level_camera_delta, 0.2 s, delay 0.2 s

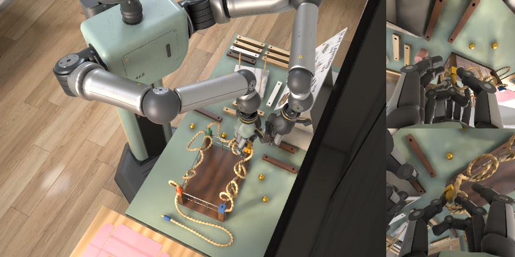R 120 1297 736, 4 100 -6, -80 0 -59, 9, tips 0 -15 145, 23 49 147, 0 11 148, -23 -21 97. L 198 1275 742, -30 96 1, -5 -1 -100, 23, tips 0 21 144, 23 -25 146, 0 -20 147, -23 22 97. Base. Camera 1442, -5 85 52, 100 6 0

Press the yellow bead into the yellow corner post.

R500499500500500500524t500483499i500500500m500510498r500500501 L500500500500500500499t500500500i500500500m500500500r500500501 B500500500
